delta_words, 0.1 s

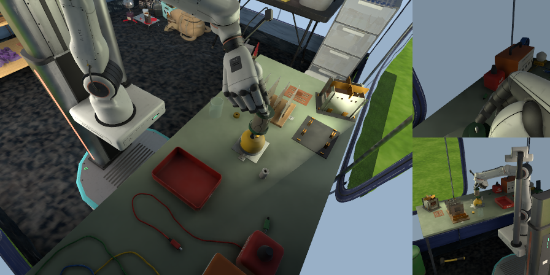R 220 464 482, 62 78 -14, -21 -1 -98, 13, tips 22 41 178, 22 89 179, 9 62 105, -14 57 94, -30 56 84. Base. Camera 684, 6 80 60, 100 -7 0

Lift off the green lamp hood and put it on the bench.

R down 1 close 13t501511495i502483494m500499495r500500496l501500496
